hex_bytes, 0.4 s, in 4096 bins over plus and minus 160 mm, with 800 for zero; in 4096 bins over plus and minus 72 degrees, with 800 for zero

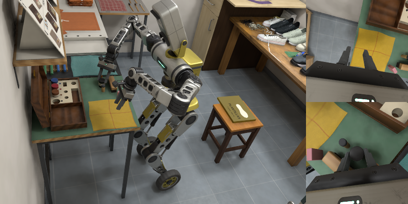R -174 1116 1463, -23 82 -53, -92 0 39, 41. L -45 980 1089, -36 93 -12, -30 0 95, 38. Base. Camera 1965, 9 65 76, 99 -14 0

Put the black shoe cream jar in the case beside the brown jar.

9848045EA800800800AE4800800800800800800A68800800800
